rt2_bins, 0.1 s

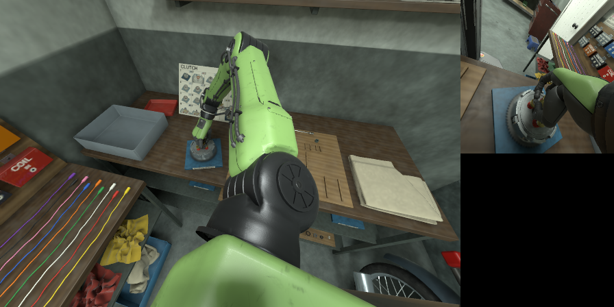R 393 -473 97, 1 -3 -100, 20 98 -3, 0, tips 15 37 107, 23 55 109, 6 44 71, -10 41 62. Base. Head -66 52. Camera 81 -69 663, 25 -56 -79, -91 -41 0

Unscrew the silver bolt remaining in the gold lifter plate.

0 128 128 128 128 128 128 255 128 128 128 128 127 128 128 128 128 128 128 128 128 128 128 128 128
